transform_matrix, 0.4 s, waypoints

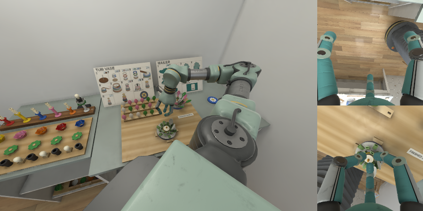R 317 -411 139, 6 16 -98, -65 -74 -16, 19, tips 0 -18 147, 15 8 147, -15 8 147. L 554 333 340, 0 0 -100, 0 -100 0, 142, tips 0 82 147, 71 -41 147, -71 -41 147. Base. Head -51 45. Camera 76 -65 612, 45 -55 -70, -77 -63 0
right matrix: 0.754 -0.654 0.061 0.317 -0.654 -0.739 0.163 -0.411 -0.061 -0.163 -0.985 0.139; gripper: 0.019; thumb: 0.000 -0.018 0.147; index: 0.015 0.008 0.147; middle: -0.015 0.008 0.147
left matrix: 1.000 0.001 -0.002 0.554 0.001 -1.000 0.000 0.333 -0.002 0.000 -1.000 0.340; gripper: 0.142; thumb: 0.000 0.082 0.147; index: 0.071 -0.041 0.147; middle: -0.071 -0.041 0.147
base: 0.000 0.000 0.000
head: -0.887 0.777

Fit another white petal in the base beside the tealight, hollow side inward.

right matrix: -0.067 -0.997 0.044 0.424 -0.997 0.069 0.039 -0.365 -0.042 -0.042 -0.998 0.131; index: 0.015 0.008 0.146
left matrix: 1.000 0.001 -0.001 0.554 0.001 -1.000 -0.001 0.333 -0.001 0.001 -1.000 0.340
